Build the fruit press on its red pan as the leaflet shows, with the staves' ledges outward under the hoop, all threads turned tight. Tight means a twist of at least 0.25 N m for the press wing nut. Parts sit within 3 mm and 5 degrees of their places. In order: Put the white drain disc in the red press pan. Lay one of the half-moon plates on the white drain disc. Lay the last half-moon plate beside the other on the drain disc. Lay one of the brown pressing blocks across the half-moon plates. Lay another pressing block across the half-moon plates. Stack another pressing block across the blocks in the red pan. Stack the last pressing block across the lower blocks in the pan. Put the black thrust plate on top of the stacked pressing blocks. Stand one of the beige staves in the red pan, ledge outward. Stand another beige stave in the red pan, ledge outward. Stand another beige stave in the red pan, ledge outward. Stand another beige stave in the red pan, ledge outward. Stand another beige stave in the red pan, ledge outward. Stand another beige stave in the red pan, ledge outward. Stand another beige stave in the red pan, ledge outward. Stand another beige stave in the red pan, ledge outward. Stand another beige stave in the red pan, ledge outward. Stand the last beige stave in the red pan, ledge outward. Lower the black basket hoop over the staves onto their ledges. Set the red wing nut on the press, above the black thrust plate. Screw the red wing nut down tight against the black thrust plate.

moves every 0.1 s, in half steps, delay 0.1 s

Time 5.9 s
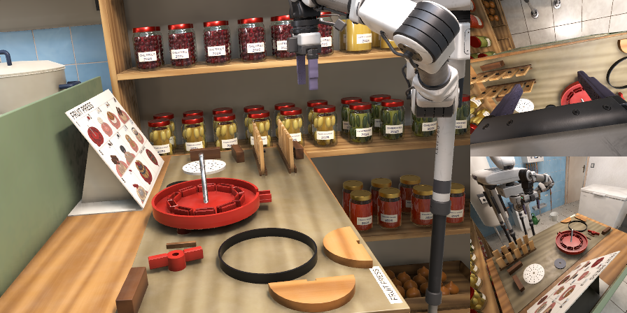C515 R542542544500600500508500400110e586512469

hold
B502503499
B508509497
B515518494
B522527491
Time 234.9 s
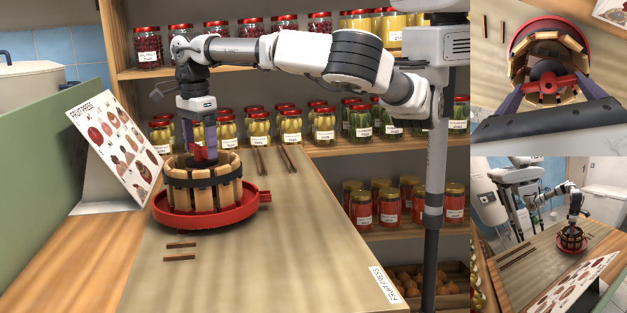C515 R475570504500600500449500586100e548520451

R500500500500500500490
R500500500500500500490
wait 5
R499500502500544500500
R499500502502588501500
R499500502502608501500
R499500502502608501500
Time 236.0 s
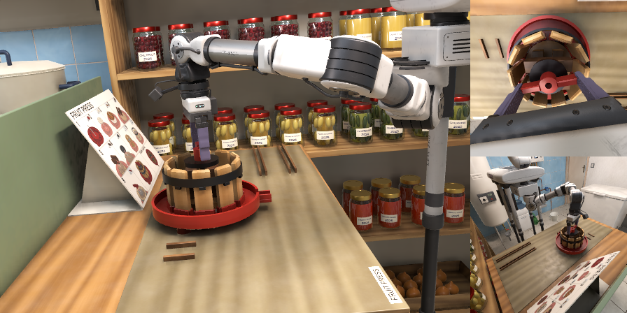C515 R475570504501600500497500600100e546523450

R499500502502608501500
R499500502502602501500
R499500502502566501500
R499500502502526501500
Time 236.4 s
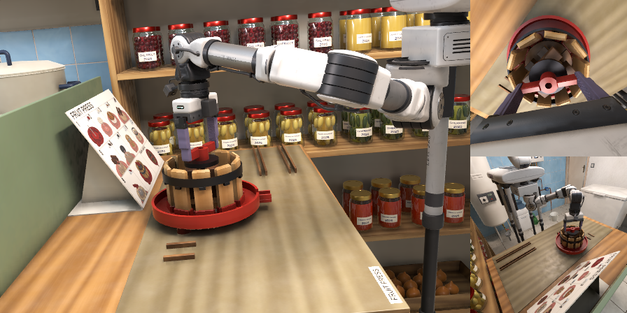C515 R475570504500600499558500581100e545528450

hold
hold
R499500502502502501510
R499500502502500501500
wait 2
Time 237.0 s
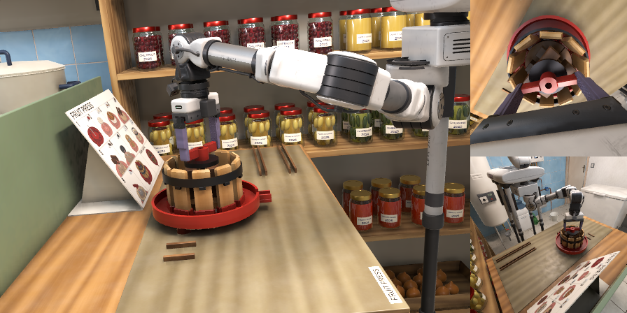C515 R475570504500600499559500581105e545528450

hold
hold
hold
hold
R500474500
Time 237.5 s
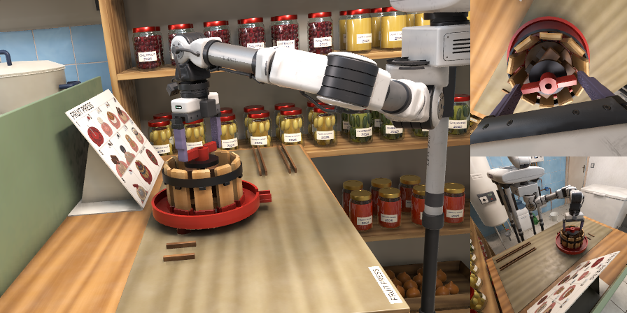C515 R475570505500600500559500581110e545528449

R499448502
R491428506
R483420513
R470420521
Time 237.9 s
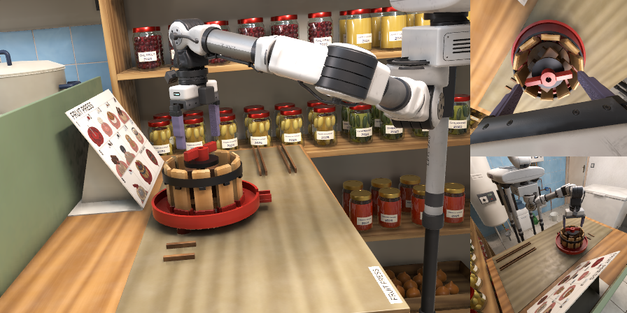C515 R473559505500600500559500581110e543522454

R463426529
R465440525
R475456517
R486478508
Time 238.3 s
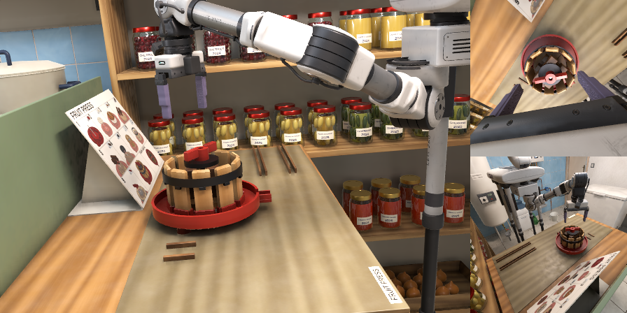C515 R467545510500600500559500581110e538516464

R496492502
hold
R500500500
hold
hold
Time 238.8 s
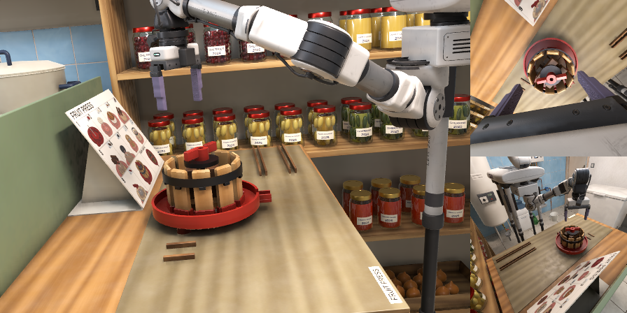C515 R466543511500600500559500581110e537515465

R500502500
R498502499
hold
hold
hold
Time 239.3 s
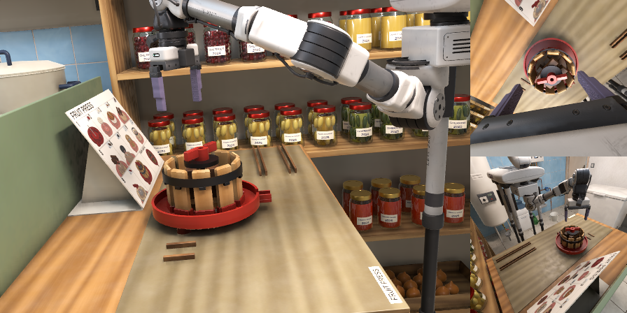C515 R465543511500600500559500581110e537515465

hold
hold
hold
hold
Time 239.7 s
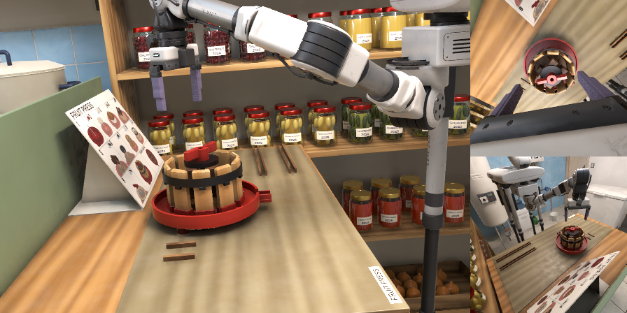C515 R465543511500600500559500581110e537515465

hold
hold
hold
hold
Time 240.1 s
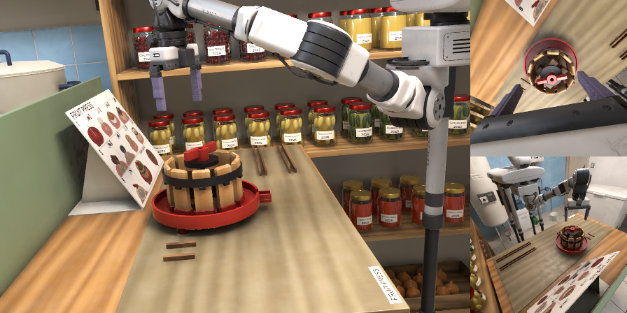C515 R465543511500600500559500581110e537515465

done
